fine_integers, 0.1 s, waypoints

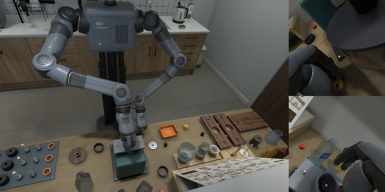R 613 10 253, 0 0 -100, 100 2 0, 72, tips 17 2 124, 28 91 125, 6 91 125, -13 40 66. L 427 115 18, 1 0 -100, -100 -3 -1, 17, tips 17 -28 123, 25 -61 125, 6 -62 124, -14 -43 56. Base. Camera 1033 -76 915, -70 23 -68, 24 97 8
61306,1033,25320,21900,22443,-13,7235,1658,206,12372,2757,9071,12515,560,9110,12460,-1310,4008,6626,42747,11525,1752,-22455,21848,-44,1669,1717,-2836,12324,2474,-6077,12476,560,-6232,12390,-1355,-4268,5610,0,0,0

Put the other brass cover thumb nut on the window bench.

61246,1048,23029,21904,22444,-14,7215,1670,213,12375,2717,9095,12512,560,9059,12455,-1333,4039,6588,42749,11524,1716,-22461,21842,-36,274,1902,-3989,12016,2379,-5333,12288,560,-5800,12225,-1344,-4272,5603,-2,0,0
